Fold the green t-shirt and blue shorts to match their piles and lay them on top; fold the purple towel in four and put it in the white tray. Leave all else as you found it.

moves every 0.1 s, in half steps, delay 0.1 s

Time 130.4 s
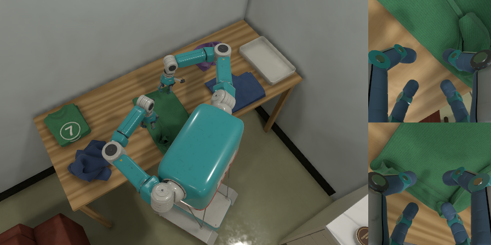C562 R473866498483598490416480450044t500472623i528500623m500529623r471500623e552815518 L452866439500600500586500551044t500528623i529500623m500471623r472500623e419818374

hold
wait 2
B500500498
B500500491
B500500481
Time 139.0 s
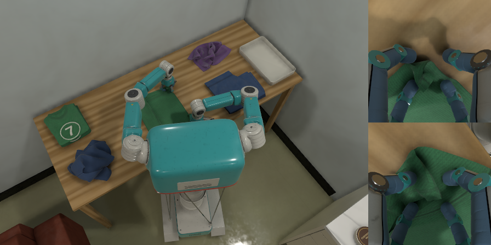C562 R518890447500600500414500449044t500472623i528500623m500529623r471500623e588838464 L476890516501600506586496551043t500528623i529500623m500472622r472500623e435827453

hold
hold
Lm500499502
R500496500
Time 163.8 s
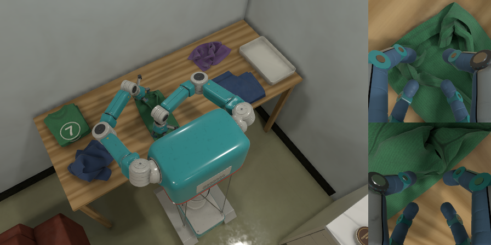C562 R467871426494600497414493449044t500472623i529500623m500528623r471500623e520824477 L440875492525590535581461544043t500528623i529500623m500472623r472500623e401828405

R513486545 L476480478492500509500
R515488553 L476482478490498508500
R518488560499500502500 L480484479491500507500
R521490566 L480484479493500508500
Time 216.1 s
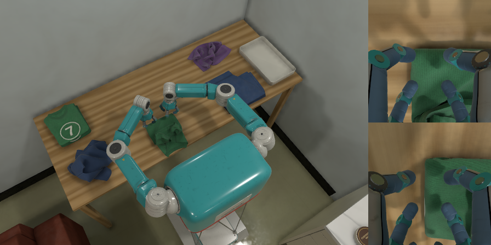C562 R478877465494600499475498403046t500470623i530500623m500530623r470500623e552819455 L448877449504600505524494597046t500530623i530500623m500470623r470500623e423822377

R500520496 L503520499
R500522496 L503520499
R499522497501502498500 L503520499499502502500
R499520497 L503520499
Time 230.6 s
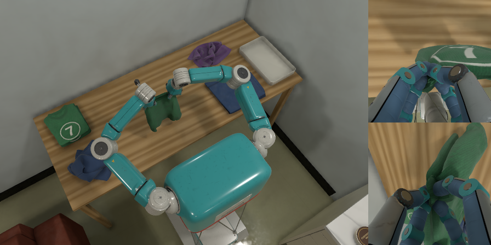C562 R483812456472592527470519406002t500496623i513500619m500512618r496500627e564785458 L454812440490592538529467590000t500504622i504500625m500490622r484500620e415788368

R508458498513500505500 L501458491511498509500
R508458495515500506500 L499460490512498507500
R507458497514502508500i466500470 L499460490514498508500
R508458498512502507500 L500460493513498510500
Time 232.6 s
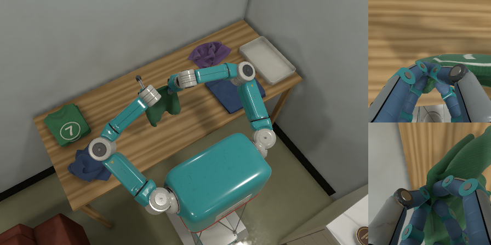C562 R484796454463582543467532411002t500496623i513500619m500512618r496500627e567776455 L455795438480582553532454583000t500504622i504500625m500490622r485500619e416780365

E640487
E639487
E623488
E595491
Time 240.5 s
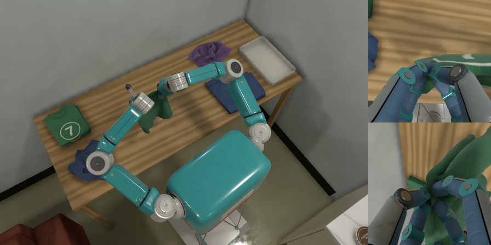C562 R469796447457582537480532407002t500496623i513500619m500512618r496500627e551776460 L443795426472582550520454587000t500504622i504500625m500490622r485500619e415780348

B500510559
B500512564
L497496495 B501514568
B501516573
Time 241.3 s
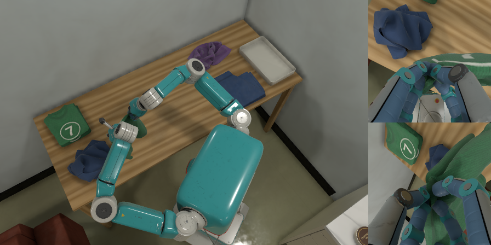C562 R435796414445582517519532407002t500496623i513500619m500512618r496500627e505776459 L420795384454582534483454587000t500504622i504500625m500491622r485500619e425780302

B504529572
B504532571
R500498502 B504535571
Li459500448 B504538567
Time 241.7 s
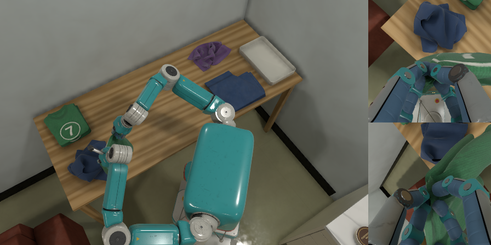C562 R420796388443582502542532415002t500496623i513500619m500512618r496500627e476776449 L413795356447582521461454580000t500504622i504500625m500491622r485500619e440780277

B503541562
B503544557
B502547555
B502549552
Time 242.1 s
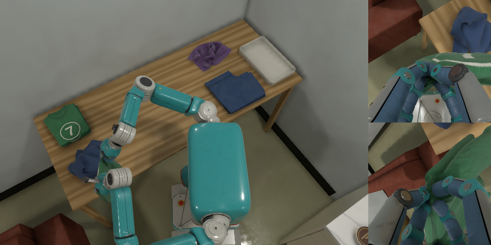C562 R411796360444582488562532429002t500496623i513500619m500512618r496500627e450776433 L413795327443582507442454568000t500504622i504500625m500491622r485500619e458780257

B501552549
B501555545
B501558541
B500560536
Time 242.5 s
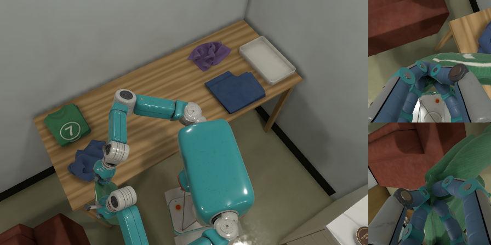C562 R409796335448582476576532443002t500496624i513500619m500512618r496500627e431776415 L418796303443582495429454554000t500504622i504500625m500491622r485500619e477780245

B499562531
B499564524
B499566519
B498568513
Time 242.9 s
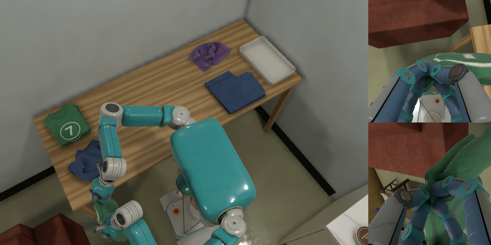C562 R411796317452582468584532456002t500496624i513500619m500512618r496500627e420776399 L424796286445582486422454542000t500504622i504500625m500491622r485500619e492780238

R499496504 B498570507
B497571501
R502496507 B496572495
B495572493
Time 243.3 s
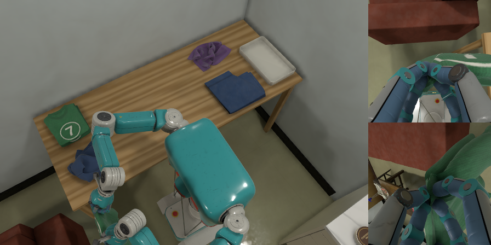C562 R411796307455582465587532463002t500496624i513500619m500512618r496500627e414776390 L427796278446582482418454536000t500504622i504500625m500491622r485500619e499780236

B496571507
B503570520
B517571498
L491502495 B529569479
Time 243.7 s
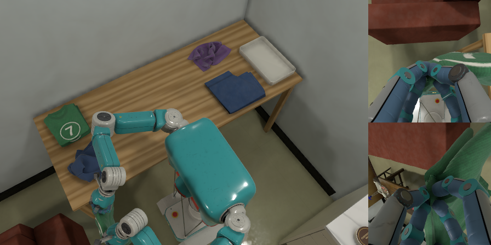C562 R413795304456582463588532465002t500496624i513500619m500512618r496500627e412776386 L429795275446582480418454534000t500504622i504500625m500491622r485500619e500780234

B538568477
R499496504 B546567477
B554566477
R495498503 B559565476
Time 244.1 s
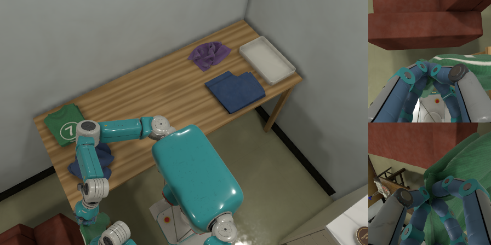C562 R397796294456582463588532465002t500496624i513500619m500512618r496500627e397776377 L413795266446582480418454533000t500504622i504500625m500491622r485500619e485780225

R495498506500502500500 B563564476
B563563476
B562561476
B560560476
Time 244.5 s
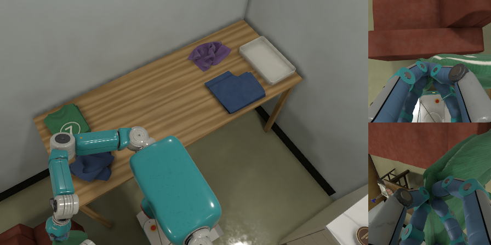C562 R373796281456582463588532465002t500496624i513500619m500512618r496500627e373776364 L389796252447582480417454533000t500504622i504500625m500491622r485500619e462780212

B553560476
B545559476
B535558476
B525558476
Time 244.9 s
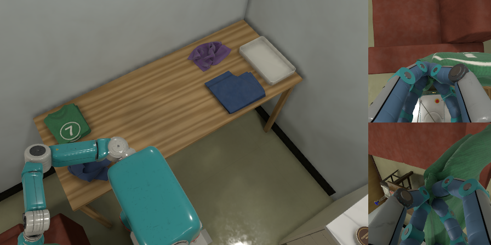C562 R352796269456582464588532465002t500496624i513500619m500512618r496500627e353776352 L368796240447582480417455533000t500504622i504500625m500491622r485500619e441780200

R502494507 B513558476
B503558474
R504494508 B499558470
B496555486
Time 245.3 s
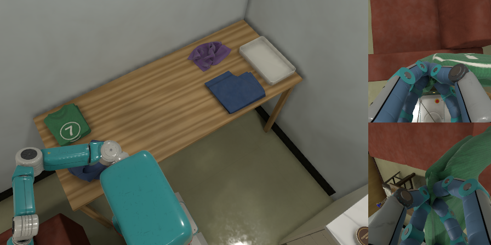C562 R344796269454582466587532461002t500496624i513500619m500512618r496500627e348776353 L360796239446582483419454537000t500504622i504500625m500491622r485500619e430780197

B496553497
B497553483
B497553465
L503496507 B496552450
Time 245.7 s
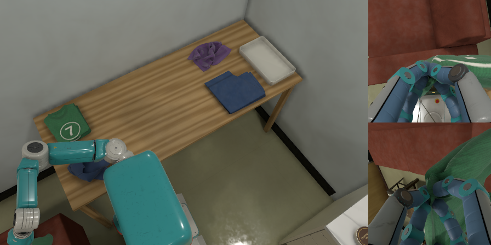C562 R343796274453582468585532457002t500496623i513500619m500512618r496500627e351776358 L357796244445582485421454540000t500504622i504500625m500491622r485500619e426780198

R499496509 B494549454
R499498502 L501498494500500500500 B493547458
B493545452
B494542450
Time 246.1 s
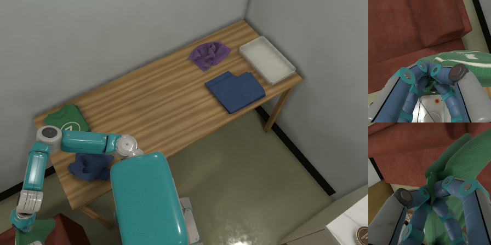C562 R340796295448582477576532443002t500496623i513500619m500512618r496500627e362776375 L348796263443582495429454554000t500504622i504500625m500491622r485500619e407780205

B494539448
R499498502 L500498494 B494537435
B494535431
B495531434
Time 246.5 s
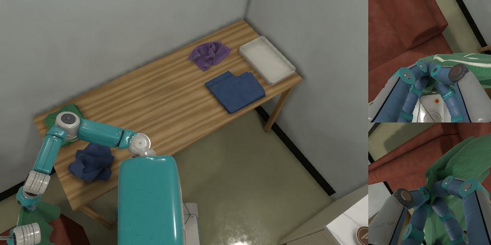C562 R341796318444582487563532429002t500496623i513500619m500512618r496500627e379776392 L343796285443582507442454567000t500504622i504500625m500491622r485500619e389780216

B495528432
R498498502 L499498494 B496525424
B497523421
B497519422
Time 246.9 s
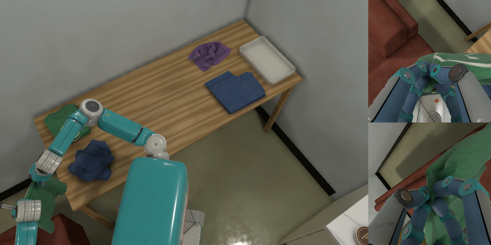C562 R348796344443582500545532417002t500497623i513500619m500512618r496500627e401776407 L342796311446582520458454578000t500504622i504500625m500491622r485500619e371780234

B498516418
R503496506 L500496498 B499513421
B499510420
B500508421
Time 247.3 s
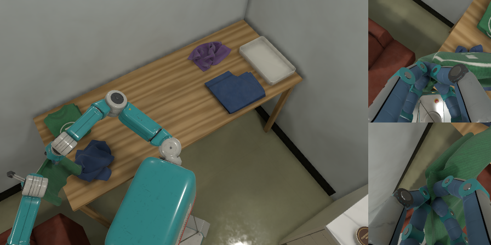C562 R359796368444582513525532409002t500497623i513500619m500512618r496500627e426776417 L346795337452582531477454586000t500504622i504500625m500491622r485500619e357780255

B501505427
B501502430
B502500433
B503497439
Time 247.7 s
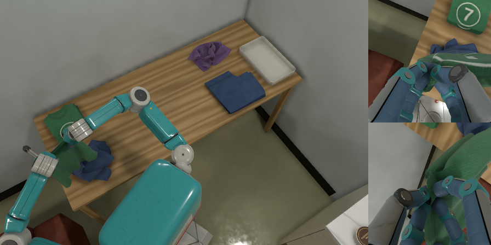C562 R375796387448582525504532405002t500497623i513500619m500512618r496500627e450776421 L355795361460582541497454589000t500504622i504500625m500491622r485500619e348780278

B502495445
B502493451
B502491458
B501489467
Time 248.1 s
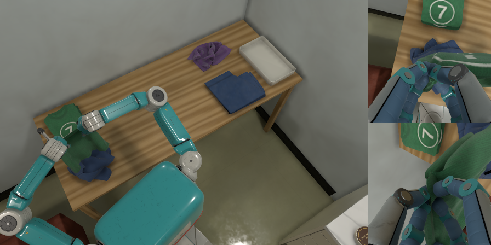C562 R388796401453582534488532406002t500497623i513500619m500512618r496500627e468776421 L364795378468582547512454588000t500504622i504500625m500491622r485500619e343780298

L495498497 B500488475
R503496500 B500487480
B500486487
R503496500 L499496493
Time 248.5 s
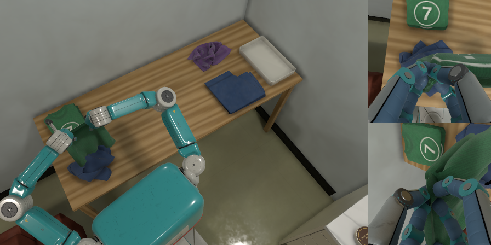C562 R395796407456582537480532407002t500497623i513500619m500512618r496500627e477776421 L369796386472582550519454587000t500504622i504500625m500491622r485500619e342780308

L496496493
hold
hold
hold
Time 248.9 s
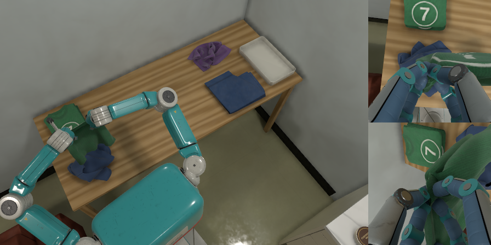C562 R396796408457582538479532408002t500497623i513500619m500512618r496500627e478776420 L370795387472582550520454586000t500504622i504500625m500491622r485500619e341780309

hold
hold
hold
hold
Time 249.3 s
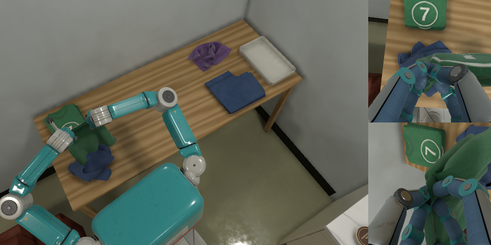C562 R396796408457582538479532407002t500497623i513500619m500512618r496500627e478776420 L370795387472582550520454587000t500504622i504500625m500491622r485500619e341780309

R501498499500500500500 L501498499500500500500 B500500500
hold
hold
hold
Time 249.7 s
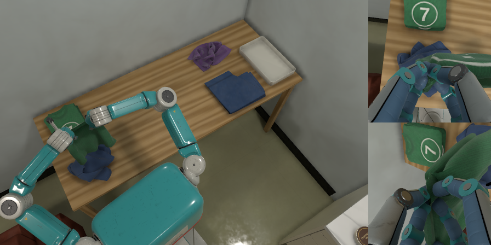C562 R395796408457582537480532407002t500497623i513500619m500512618r496500627e477776421 L369796388473582550520454587000t500504622i504500625m500491622r485500619e341780309

R507494499 L502494496
R504496502
hold
hold
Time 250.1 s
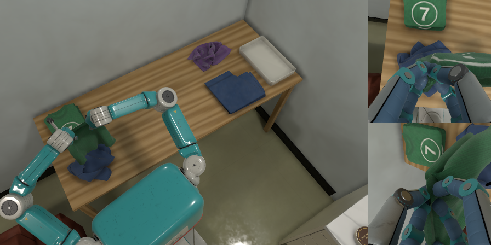C562 R395796408457582537480532407002t500497623i513500619m500512618r496500627e477776421 L370796387473582550520454587000t500504622i504500625m500491622r485500619e341780309

hold
hold
hold
hold
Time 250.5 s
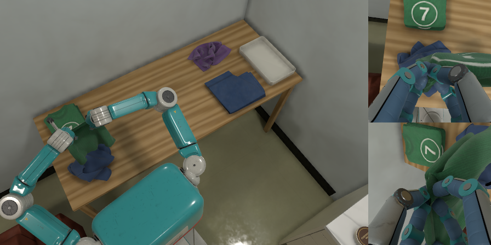C562 R395796408457582537480532407002t500497623i513500619m500512618r496500627e477776420 L370796387473582550520454587000t500504622i504500625m500491622r485500619e341780309

hold
hold
R503496500 L499496496
L497496494
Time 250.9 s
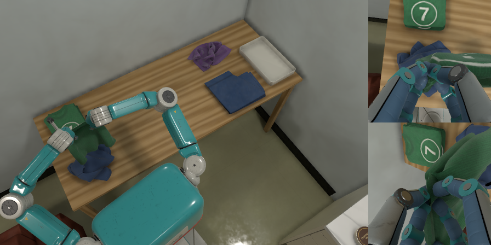C562 R396796408457582538480532407002t500497623i513500619m500512618r496500627e477776420 L370796387473582550520454586000t500504622i504500625m500491622r485500619e341780309

hold
hold
hold
hold
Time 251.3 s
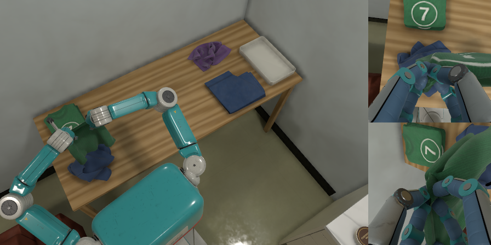C562 R395796408457582538480532407002t500497623i513500619m500512618r496500627e477776420 L370796387473582550520454586000t500504622i504500625m500491622r485500619e341780309

hold
hold
hold
hold
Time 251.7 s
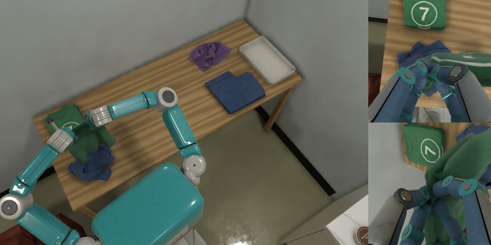C562 R395796408457582538480532407002t500497623i513500619m500512618r496500627e477776420 L370796387473582550520454586000t500504622i504500625m500491622r485500619e341780309

hold
hold
hold
hold
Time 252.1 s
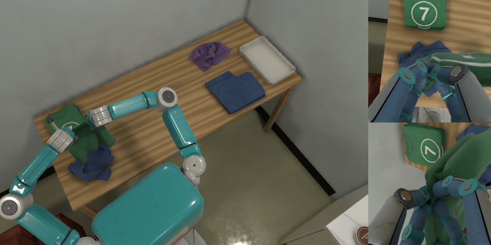C562 R395796408457582538480532407002t500497623i513500619m500512618r496500627e477776420 L370796387473582550520454586000t500504622i504500625m500491622r485500619e341780309

hold
hold
hold
hold
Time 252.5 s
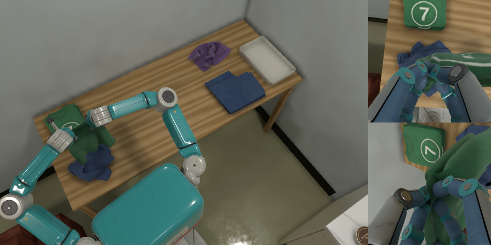C562 R395796408457582538480532407002t500497623i513500619m500512618r496500627e477776420 L370796387473582550520454586000t500504622i504500625m500491622r485500619e341780309

hold
hold
hold
hold
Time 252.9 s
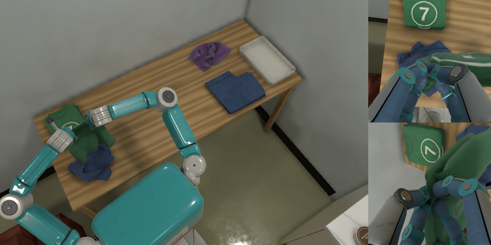C562 R395796408457582538480532407002t500497623i513500619m500512618r496500627e477776420 L370796387473582550520454586000t500504622i504500625m500491622r485500619e341780309

hold
hold
hold
hold
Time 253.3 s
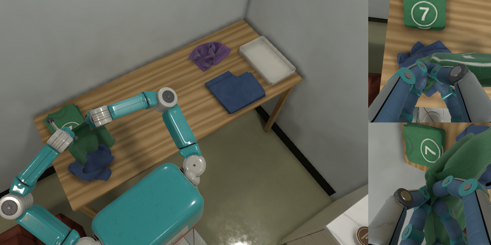C562 R395796408457582538480532407002t500497623i513500619m500512618r496500627e477776420 L370796387473582550520454586000t500504622i504500625m500491622r485500619e341780309

hold
hold
hold
hold
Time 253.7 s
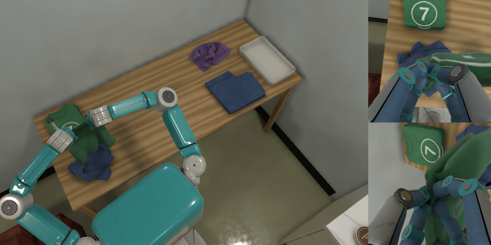C562 R395796408457582538480532407002t500497623i513500619m500512618r496500627e477776420 L370796387473582550520454586000t500504622i504500625m500491622r485500619e341780309

hold
hold
hold
hold
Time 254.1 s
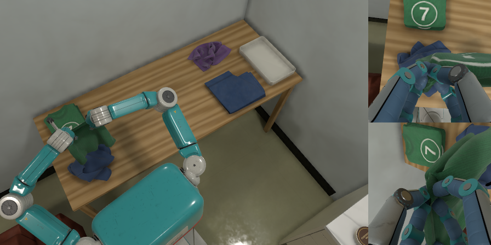C562 R395796408457582538480532407002t500497623i513500619m500512618r496500627e477776420 L370796387473582550520454586000t500504622i504500625m500491622r485500619e341780309

hold
hold
hold
hold
